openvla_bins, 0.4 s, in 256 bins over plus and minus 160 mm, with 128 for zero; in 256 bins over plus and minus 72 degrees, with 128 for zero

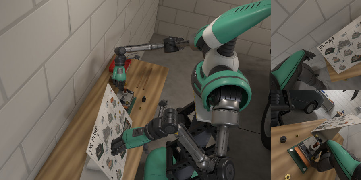R -86 -13 1567, -11 74 67, 8 67 -73, 6, tips 16 31 125, 16 61 125, 6 44 71, -10 40 63, -22 39 57. L -16 215 943, -11 74 67, 99 14 0, 96, tips 15 12 123, 21 -106 124, 4 -106 125, -13 -107 122, -28 -104 102. Base. Camera 1132, 11 -74 -67

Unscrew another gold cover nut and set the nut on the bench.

128 127 129 125 150 148 19 127 127 128 128 128 128 128 128 128 128 128 128 128 128 128 128 128 128 128 128 128 255 128 128 128 128 128 128 128 128 128 128 128 128 128 128 128 128 128 128
